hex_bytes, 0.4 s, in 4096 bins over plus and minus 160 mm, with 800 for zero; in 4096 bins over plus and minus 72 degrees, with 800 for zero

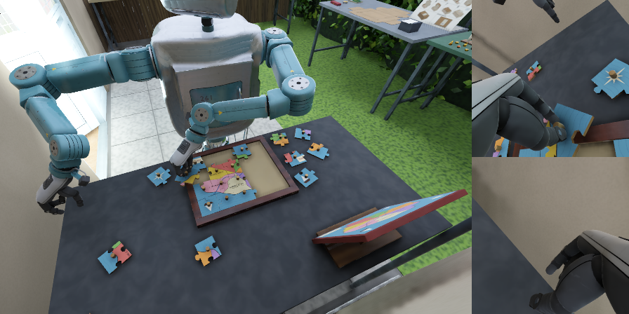R -516 588 320, 0 100 0, -86 0 -52, 22, tips 16 21 125, 15 72 125, 7 44 74. L -180 587 454, 0 100 0, 67 0 74, 1, tips 16 -34 125, 16 -57 126, 7 -44 69. Base. Camera 677, -1 75 66, 100 1 0

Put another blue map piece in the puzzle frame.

800800800800800800C64800800800800800800800800800800800800800800800FE780080080080080080080080080077873D85F
